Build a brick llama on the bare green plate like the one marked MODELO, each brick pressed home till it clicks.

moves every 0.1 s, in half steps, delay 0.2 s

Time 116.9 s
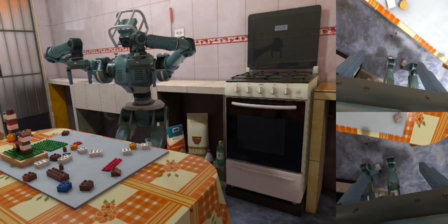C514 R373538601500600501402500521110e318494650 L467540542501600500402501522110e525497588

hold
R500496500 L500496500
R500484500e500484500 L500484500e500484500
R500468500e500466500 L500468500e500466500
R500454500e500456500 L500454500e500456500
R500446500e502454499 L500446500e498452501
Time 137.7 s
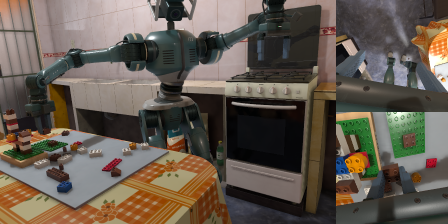C514 R357580516501600499547500588030e380502584 L600515494500600500407501462110e622472565

R441546579502502499500
R447550562500502500500e503506507
R459548544e499504496
R474546527e496510489
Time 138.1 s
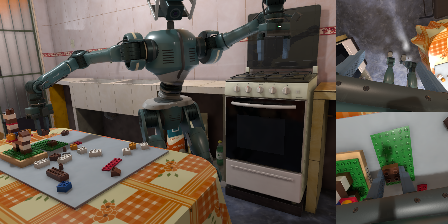C514 R345589532502600500548499587030e383504590 L600515494500600500407501462110e622471565

R487538511e500516494
R495520504
R500506500
R500500500
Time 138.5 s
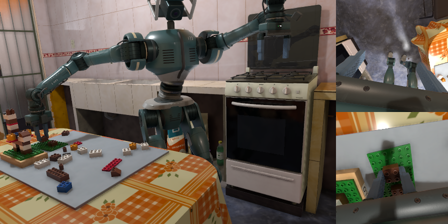C514 R342596536501600499548500588030e382506589 L600515494500600500407501462110e622471565

hold
R500500500
R504502499
R507504497
R506506498
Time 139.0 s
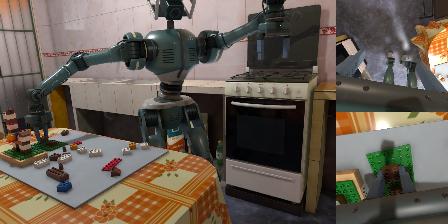C514 R342596536501600500548500587030e382506588 L600515494500600500407501462110e622471565

R502506499
R500508500
R500510500
R500512500
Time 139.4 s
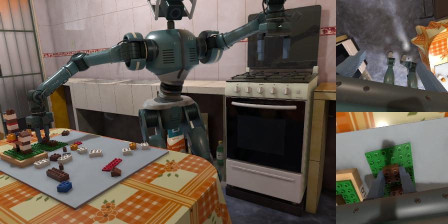C514 R343598536501600500548500587030e382506588 L600515494500600500407501462110e622471565

R500518500
R500524500
R500532500
hold
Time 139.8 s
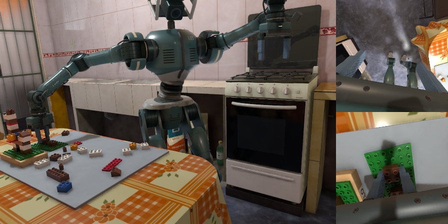C514 R343598536500600500549500587030e382507587 L601515494500600500407500462110e622471565

hold
hold
hold
R500520500
R500506500
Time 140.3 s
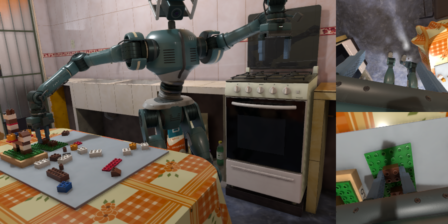C514 R343598536500600500549500587030e382507587 L601516494500600500407500462110e622471565

R500496500
R500490500
R500488500
hold
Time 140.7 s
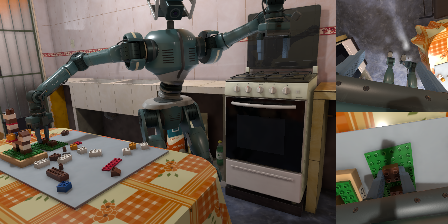C514 R343598536501600500548500587030e382506588 L600515494501600500407501462110e622471565

R500500500
hold
hold
hold
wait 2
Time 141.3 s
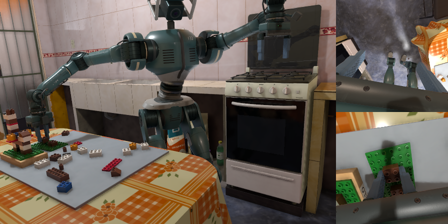C514 R343597536501600500548500587030e382505588 L600515494500600500407501462110e622471565

hold
R500504500
R500508500
R500510500e499512496
R499512503502500499500e502512499
R499514503
R499520503
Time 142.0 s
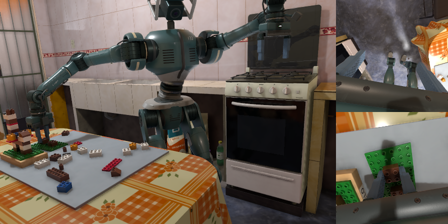C514 R343598536501600500548500587030e382507588 L600515494500600500407501462110e622471565

R501528502
R501534502
hold
hold
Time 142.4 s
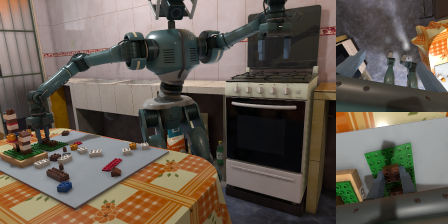C514 R343598536501600500548500587030e382507587 L601515494500600500407500462110e622471565

hold
R499522503
R499508503
R499500503
